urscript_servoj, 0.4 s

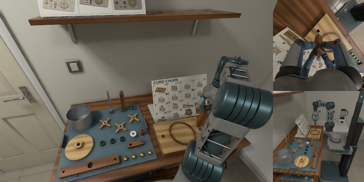R joints 54 -12 -2 103 -1 79 -129, 395 -341 217, 0 0 -100, 3 100 0, 22, tips 0 -21 156, 21 0 157, 0 20 157, -20 0 157. Torso joints 584. Base. Head -13 38. Camera 24 143 709, 77 -18 -62, -23 -97 0
servoj([0.9342, -0.2055, -0.0391, 1.8061, -0.0153, 1.3714, -2.2560])
rq_move(220)
set_thumb([0.000, -0.021, 0.156])
set_index([0.021, 0.000, 0.157])
set_middle([0.000, 0.020, 0.157])
set_ring([-0.020, 0.000, 0.157])
set_torso([0.584])
set_base([0.000, 0.000, 0.0000])
set_head([-0.2286, 0.6638])

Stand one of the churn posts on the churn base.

servoj([0.9635, -0.2025, -0.0291, 1.8315, -0.0136, 1.3375, -2.2983])
rq_move(243)
set_thumb([0.000, -0.007, 0.150])
set_index([-0.001, 0.000, 0.145])
set_middle([0.000, -0.002, 0.145])
set_ring([0.002, 0.000, 0.145])
set_base([0.000, 0.000, -0.0006])
set_head([-0.2258, 0.6626])
